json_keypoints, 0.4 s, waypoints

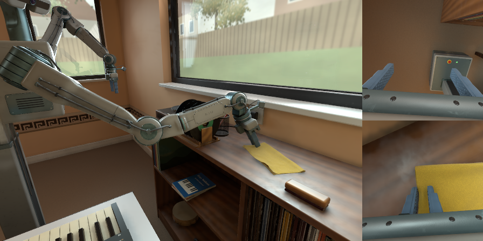R 806 -524 16, 38 -24 -89, -39 -92 8, 18. L 450 379 181, 0 0 -100, 0 -100 0, 110. Camera 165 -982 355, 49 82 -30, 85 -53 -3
{"right": {"points": [760.1, -495.1, 123.3, 813.2, -507.0, 14.7, 798.3, -541.8, 17.9]}, "left": {"points": [449.9, 378.8, 301.3, 449.7, 313.8, 181.3, 449.8, 443.8, 181.3]}}

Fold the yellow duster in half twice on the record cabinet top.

{"right": {"points": [761.2, -497.0, 121.4, 811.4, -513.1, 12.7, 800.1, -539.6, 15.2]}, "left": {"points": [450.3, 378.4, 301.3, 450.2, 313.5, 181.3, 450.3, 443.5, 181.4]}}
